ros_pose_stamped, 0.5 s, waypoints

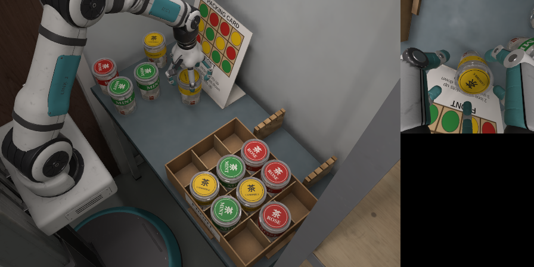R 572 142 180, 0 0 -100, 45 89 0, 99, tips 0 -57 146, 55 -18 147, 34 46 147, -34 47 146, -54 -18 146. Base. Camera 121 -552 1155, 30 43 -85, 80 -60 -2
pose: {position: {x: 0.5717, y: 0.1419, z: 0.1801}, orientation: {x: 0.233, y: 0.972, z: -0.001, w: 0.001}}
gripper: {position: 0.0986}
thumb: {thumb_x: 0.0000, thumb_y: -0.0571, thumb_z: 0.1464}
index: {index_x: 0.0546, index_y: -0.0177, index_z: 0.1468}
middle: {middle_x: 0.0339, middle_y: 0.0464, middle_z: 0.1468}
ring: {ring_x: -0.0335, ring_y: 0.0465, ring_z: 0.1462}
little: {little_x: -0.0543, little_y: -0.0178, little_z: 0.1462}
base: {forward: 0.0000, left: 0.0000, turn_left: 0.000}

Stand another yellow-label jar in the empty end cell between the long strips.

pose: {position: {x: 0.5865, y: 0.1683, z: 0.1601}, orientation: {x: 0.229, y: 0.973, z: 0.000, w: 0.000}}
gripper: {position: 0.0990}
thumb: {thumb_x: 0.0000, thumb_y: -0.0580, thumb_z: 0.1464}
index: {index_x: 0.0547, index_y: -0.0184, index_z: 0.1468}
middle: {middle_x: 0.0347, middle_y: 0.0474, middle_z: 0.1469}
ring: {ring_x: -0.0336, ring_y: 0.0471, ring_z: 0.1462}
little: {little_x: -0.0542, little_y: -0.0177, little_z: 0.1462}
base: {forward: -0.0004, left: 0.0004, turn_left: 0.000}
